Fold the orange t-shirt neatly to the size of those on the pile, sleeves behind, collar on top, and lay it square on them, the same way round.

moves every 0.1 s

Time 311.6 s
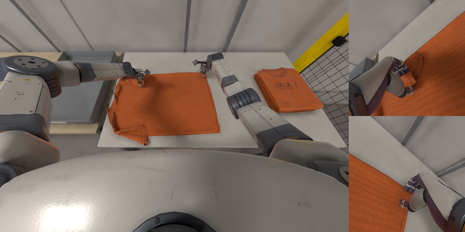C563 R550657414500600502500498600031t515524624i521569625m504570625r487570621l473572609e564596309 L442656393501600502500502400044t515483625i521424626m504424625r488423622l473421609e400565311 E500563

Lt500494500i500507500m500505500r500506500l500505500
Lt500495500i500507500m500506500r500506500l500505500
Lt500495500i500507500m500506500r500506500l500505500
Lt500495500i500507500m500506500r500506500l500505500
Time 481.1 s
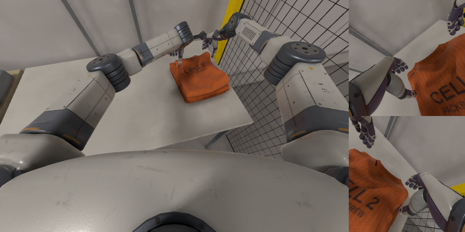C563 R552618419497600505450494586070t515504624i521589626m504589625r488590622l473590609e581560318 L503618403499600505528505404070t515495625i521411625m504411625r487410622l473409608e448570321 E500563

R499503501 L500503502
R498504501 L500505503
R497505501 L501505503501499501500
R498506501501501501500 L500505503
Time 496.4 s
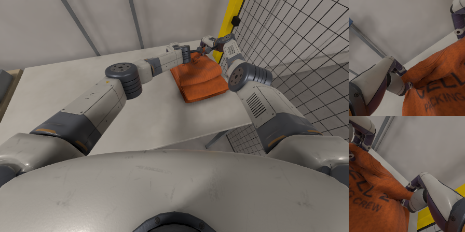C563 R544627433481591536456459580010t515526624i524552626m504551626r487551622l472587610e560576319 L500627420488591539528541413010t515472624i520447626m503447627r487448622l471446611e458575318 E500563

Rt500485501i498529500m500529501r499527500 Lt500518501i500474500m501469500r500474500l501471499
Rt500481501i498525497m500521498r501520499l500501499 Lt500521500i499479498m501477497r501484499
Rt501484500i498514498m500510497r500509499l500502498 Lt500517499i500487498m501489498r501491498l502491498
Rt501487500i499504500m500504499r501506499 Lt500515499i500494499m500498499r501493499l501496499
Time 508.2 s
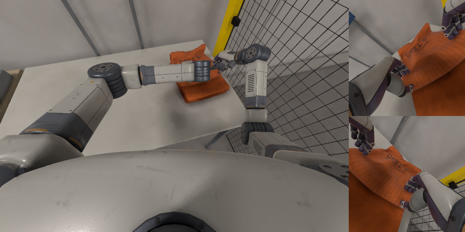C563 R561621386489598518451479585034t515522625i521572625m504571626r487572622l473574610e581616285 L517622369495598521526521406034t515478624i521429626m504428626r488428622l472426609e444576319 E500563

R501505497499501499500 L501506496499501500500
R502505497 L501505496
R501505497 L500505497
R501505497 L500505498
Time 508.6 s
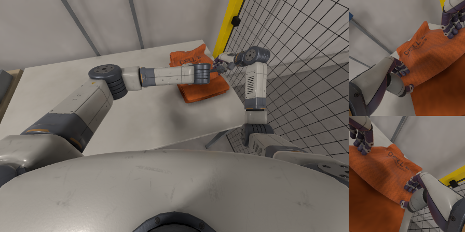C563 R561624385490598518452480585034t515522625i521572625m504571626r487572622l473574610e581617284 L517624367495598520525520405034t515478624i521429626m504428626r488428622l472426609e444578319 E500563

R501505498499500500500 L500506498499500500500
R501505499 L500506498
R500506499 L501506499
R500507499 L501506499
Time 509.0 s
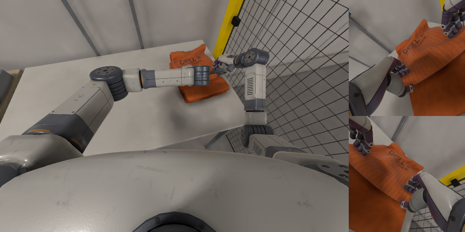C563 R562626384490598517452480585034t515522625i521572625m504571626r487572622l473574610e581617283 L518626367495598519525520405034t515478624i521429626m504428626r488428622l472426609e444579318 E500563

R500507499 L500506499
R500506499 L500505499
R500506500 L500505500
R500506500 L500505500
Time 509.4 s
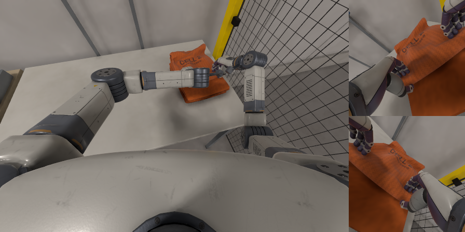C563 R562628384490598517452480585034t515522625i521572625m504571626r487572622l473574610e581618282 L518628367495598519525520405034t515478624i521429626m504428626r488428622l472426609e444580318 E500563

R500507500 L500506500
R500507500 L500506500
R500507500m500500499 L500506500
R500506500 L500505500
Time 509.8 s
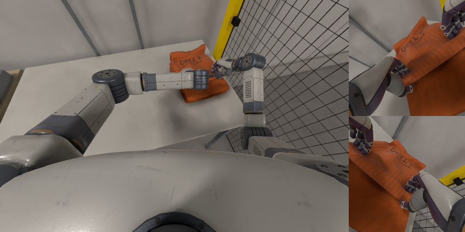C563 R562630384490598517452480585034t515522625i521571625m504571625r487572622l473574610e581619281 L518630367495598519525520405034t515477624i521429626m504428626r488428622l472426609e445581317 E500563

R500505500 Li501500499
L500503500
Ri500499501 Lm500500499
R500500501 L500500501
L500500501t500500501
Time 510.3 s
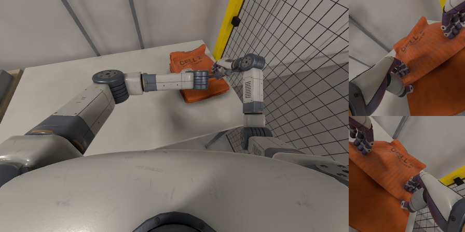C563 R562631384490598517452480585034t515523624i521571626m504571625r487572622l473574610e581619281 L518631367495598519525520405034t515478624i521428625m504428625r488428622l472426609e445582317 E500563

Rm501500501 Lm500501500
R501501500
hold
Ri501501499 Li499500501
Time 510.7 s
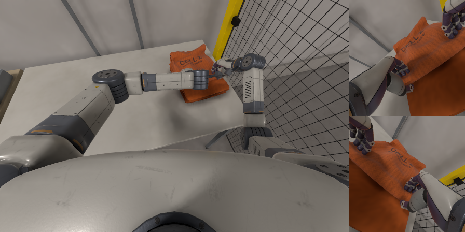C563 R562631384490598517452480585034t515522625i521571626m505572626r487572622l473574610e581619281 L518630367495598519525520405034t515477625i521429625m504429625r488428622l472426609e445581317 E500563

Rt500505500i500493499m499495500r500495500l500496500 Lt500494500i499504501m500504501r500505500l500505500
R499501501 L500502501
R499502503t500505500i500495500m500494500r500495500 L500502503t500494500i500506500m500505500r500505500l501505500
R499502503499501499500t500505500i500495500m500494500r500495500l500495500 L499501503499501500500t500494499i500508499m500506499r500505500l501505500
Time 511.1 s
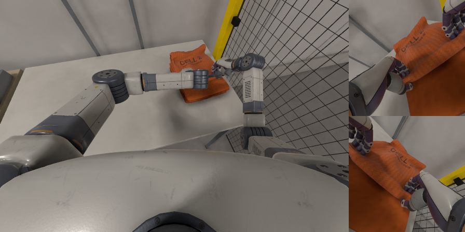C563 R562631385490598517452480585026t515526625i521566625m504567626r487567622l473571610e581619281 L518631367495598519525520405024t515472625i521433626m504432626r488433622l472431609e445581317 E500563

R499502503t500505500i500495500m500494500r500495500 L499501503i500508499m500506499r500505500l500505500
R499502503t500506500i500495500m500493499r500495500l500495500 L499502503t500495500i500507500m500506500r500505500l500505500
R499503502499500500500t500506500i500494500m500493499r500495500l500495500 L500502502499500499500i500506500m500505500r500505500l500505500
R500503502t499507499i500494499m500493499r500494500l500494500 L500502502t500496500i500507500m500505500r500505500l500505500
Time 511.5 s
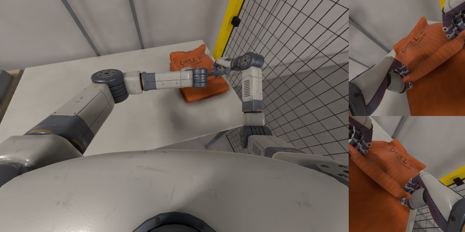C563 R561630385491598517453481586017t516530625i521561626m504563626r487561622l473564610e580618283 L517630368496598518525519405016t515469625i521438626m504438626r488440622l472438609e444581318 E500563

Rt499507499i500493499m500493499r500494500l500494500 L500503501498500500500t500493499i500508499m500506499r500505500l500505500
R500504501499500499500t499508499i500493499m500499499r500494500l500494500 Lt500492499i500509499m500506499r500506500l500505500
Rt499505499r500494500l500494500 L501503500499500500500i500504499m500506500r500506500l500506500
R501504500i500497499m500497499l500495500 Lt500498500m500506500r500506499l500506500
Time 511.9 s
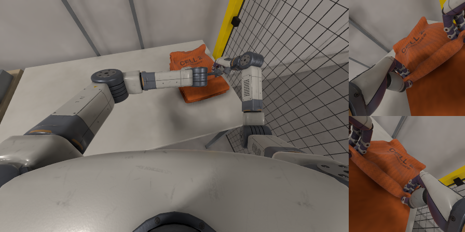C563 R561630386492598517453481586012t516533625i521559626m504561625r487555623l472556610e580618283 L517630369496598518525518405010t515467625i521442627m504442626r488446622l472444609e444581318 E500563

R501504500499500500500t501518494i499490496m500493498 Lt500498499m500506499r500506499l500506500
Rt503531487i499483493m501490497 Lt501487496i500509497m500504498
Rt504536482i498480491m501489495 Lt502474490i499515494m501507496
Rt504532484m501490496 Lt504463483i498521491m501509495
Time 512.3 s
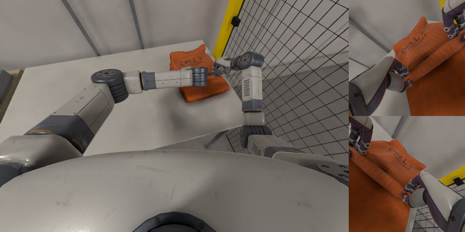C563 R561630386491598517453481586002t515540623i518557625m504558625r487554623l472554610e580618283 L517630369496598518525518405006t515465625i521445626m504444625r487449622l472449609e444581318 E500563

L500504500t504462482i498521491m501510495
Rr501498499l500499500
hold
Ri504480492 Lr500502500
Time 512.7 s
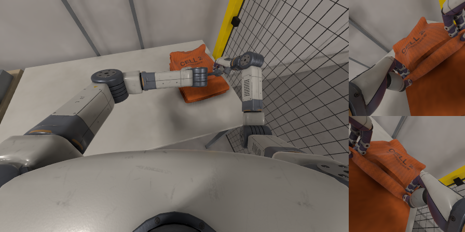C563 R561630386491598517453481586002t514540623i516557625m504557625r487553622l472553610e580618283 L518630369496598518525518405004t516464625i522445626m505445625r487449622l472449609e444581318 E500563

Rr500498499 Li497521490
Rm500490496
Rt502531484r500498500l500499500
Rr500498500 Lt504463481
Rm500489495
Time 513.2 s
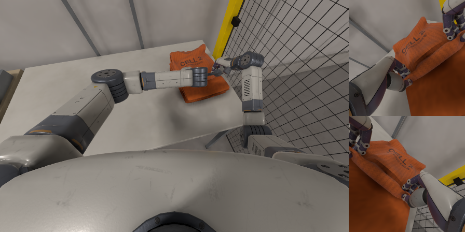C563 R561630386491598517453481586001t517540623i527555625m504557625r487552622l472552610e580618283 L517630369496598518525518405004t516464625i523445626m505445625r487449623l472449609e444581318 E500563

R500503500r500498499 L500502500
R501501499 L500500500500500501500i496521491
R501499499 L501499499
R501498498500499501500 L501498498l500501500
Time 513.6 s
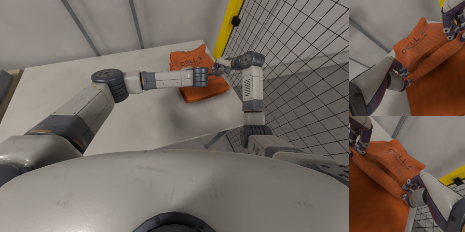C563 R561629385491598516453482586000t517541623i527555625m503557625r487551622l472552610e580618283 L518629368495598518524519405004t515463625i521445626m505445625r487449623l472449609e444581317 E500563

R501498497 L501498497500499500500i498522490m500510496r500503499
R501498497l500499500 L500498497501499500500
R501498497 L501498497
R502499497 L501499497
